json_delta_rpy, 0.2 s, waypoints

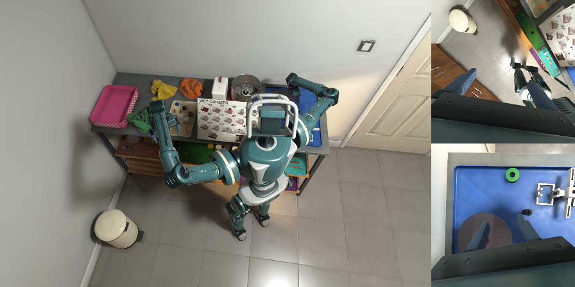R 400 -568 134, -13 -34 -93, -94 35 0, 59. L 294 393 518, 0 0 -100, 0 -100 0, 110. Base. Camera -458 485 1578, 48 -22 -85, -48 -88 -4

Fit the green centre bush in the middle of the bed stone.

{"right": {"position": {"x": -32.2, "y": -37.6, "z": -28.0}, "rotation": {"roll": 0.0, "pitch": 0.0, "yaw": -7.5}}, "left": {"position": {"x": 0.0, "y": 0.1, "z": 0.0}}, "base": {"forward": 0.1, "left": 0.2, "turn_left": 0.0}}
